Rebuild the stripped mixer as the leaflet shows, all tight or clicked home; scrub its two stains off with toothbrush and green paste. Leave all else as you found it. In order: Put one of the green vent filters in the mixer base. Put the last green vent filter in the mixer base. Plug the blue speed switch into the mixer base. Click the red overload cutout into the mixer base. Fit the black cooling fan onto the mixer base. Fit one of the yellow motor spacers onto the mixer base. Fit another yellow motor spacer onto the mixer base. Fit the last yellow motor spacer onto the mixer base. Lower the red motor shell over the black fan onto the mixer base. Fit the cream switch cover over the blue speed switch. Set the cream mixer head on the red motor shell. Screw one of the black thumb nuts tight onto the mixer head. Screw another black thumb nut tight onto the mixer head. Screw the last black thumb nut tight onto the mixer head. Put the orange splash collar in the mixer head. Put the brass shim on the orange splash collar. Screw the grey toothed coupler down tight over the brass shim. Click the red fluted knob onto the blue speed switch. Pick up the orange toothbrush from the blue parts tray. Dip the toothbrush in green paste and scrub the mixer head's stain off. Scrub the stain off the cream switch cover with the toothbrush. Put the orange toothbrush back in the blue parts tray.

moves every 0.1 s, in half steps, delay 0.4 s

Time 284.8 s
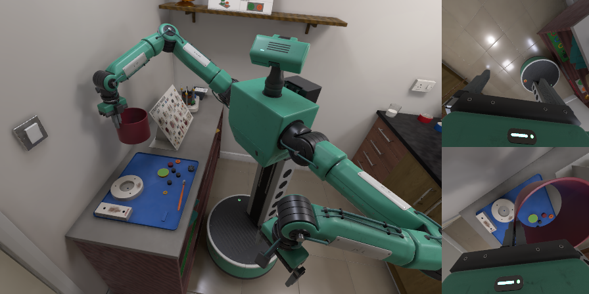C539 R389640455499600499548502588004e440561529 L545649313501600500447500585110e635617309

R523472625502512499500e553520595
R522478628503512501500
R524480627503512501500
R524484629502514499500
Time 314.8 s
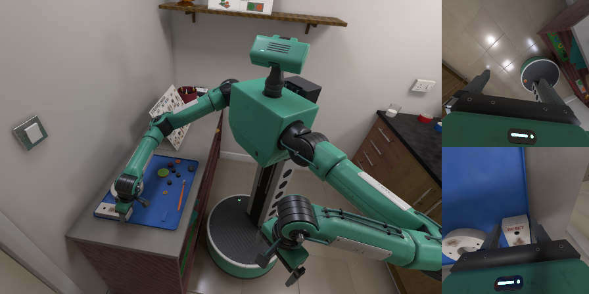C539 R405719389478597503484500401067e433655480 L545649313500600500447500585110e635616309

R501498502500500500460
R501498502500500500460
R501498502500498500490
R499498503500500500490
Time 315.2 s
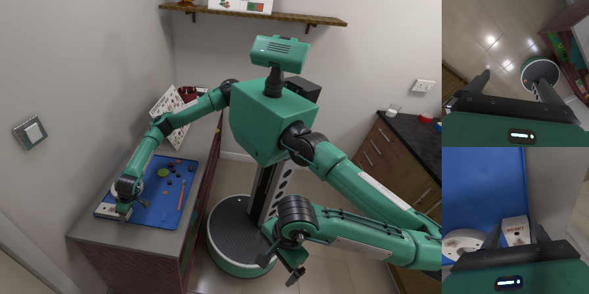C539 R405719389478597503484500401067e433655480 L545649313500600500447500585110e635617309

R499498503500500500490
R501490502
R502462503
R501430509498502501500
R501400516497506499500
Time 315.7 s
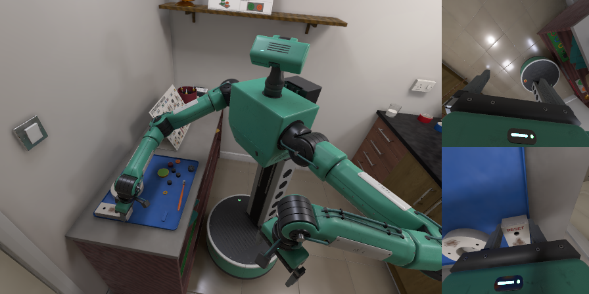C539 R405719389478597503484500401056e433655480 L545649313500600500447500585110e635617309

R501384526499508498500
R502376538497512499500
R501378550496516498500
R503386564495520496500
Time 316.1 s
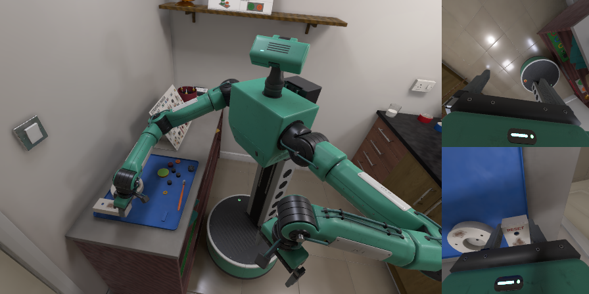C539 R405709390478597503484499401055e431652481 L545649313501600500447500585110e635617309

R504394577495524496500e479446561
R505402589495528496500e477420579
R505410596497532495500e481408586
R507422605495534493500e493426595
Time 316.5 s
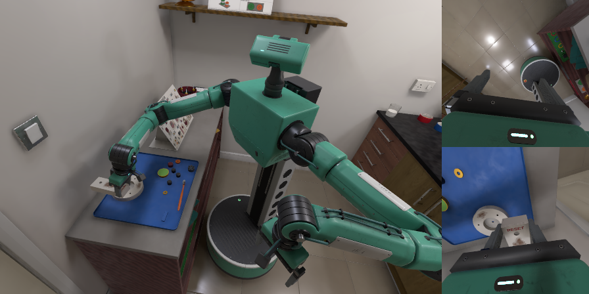C539 R405683399479598502474497404055e426643489 L545649313500600500447500585110e635617309

R506430610494536495500e503432603
R506440618494538495500e512448609
R506446622495540493500
R507454624495540493500
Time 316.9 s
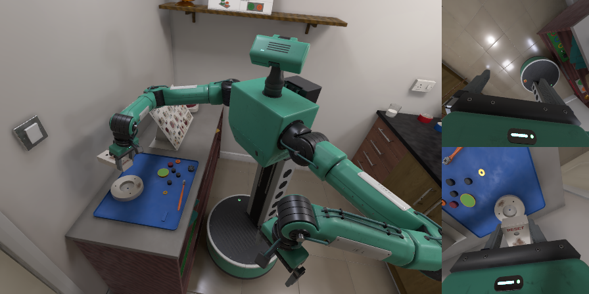C539 R406662417482598502453494412055e422628506 L545649313500600500447500585110e635617309

R507458624495542493500
R508466628497544495500
R506470629497544495500
R508474631497544495500
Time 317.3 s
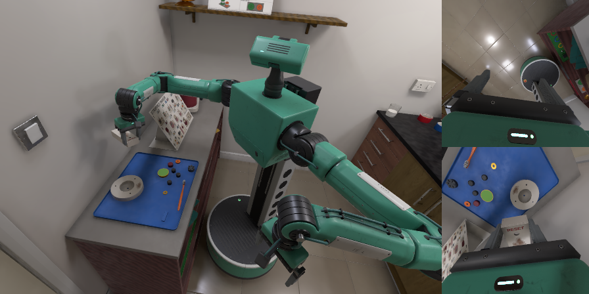C539 R408650442487599502430492429055e424617529 L545649313500600500447500585110e635617309

R506480629497544492500
R506484629498544494500e573488595
R508488628498542494500
R510492624498542494500
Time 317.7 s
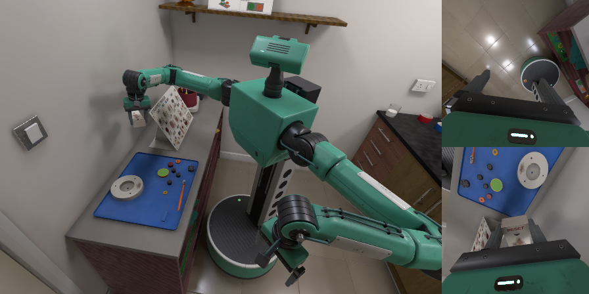C539 R409643470491600502411493455055e434615553 L545649313500600500447500585110e635616309

R507498616501540494500
R506498593502530496500
R504498565501522497500
R503498532
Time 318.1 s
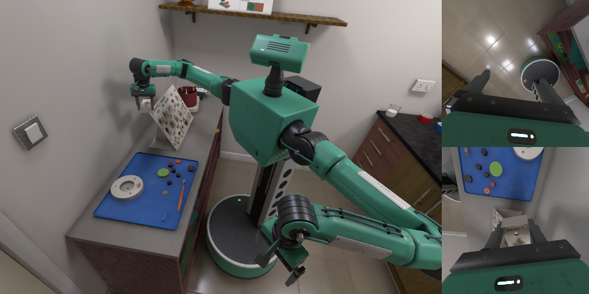C539 R410640497497600501401497486055e450613574 L545649313500600500447500585110e635617309

hold
hold
hold
hold
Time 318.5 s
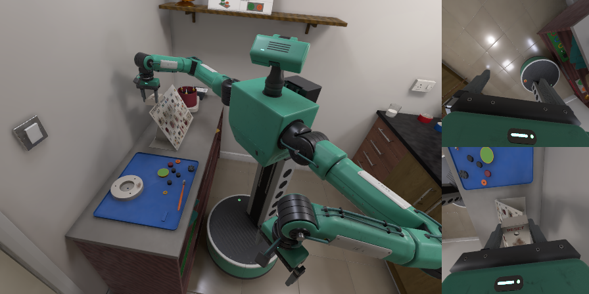C539 R411640515500600501400500508055e464612586 L545649313500600500447500585110e635616309

R504498499
hold
R504498499
hold
hold
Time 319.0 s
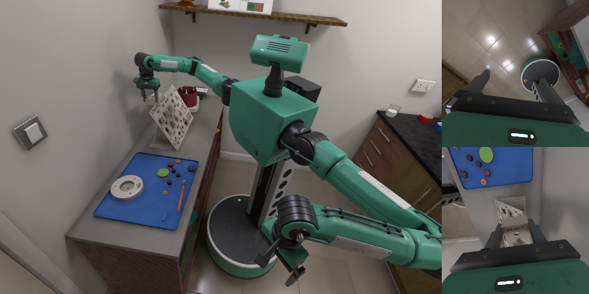C539 R411640515500600502400500507055e465612586 L545649313501600500447500585110e635616309

hold
B497497500
B488490500
B476481500
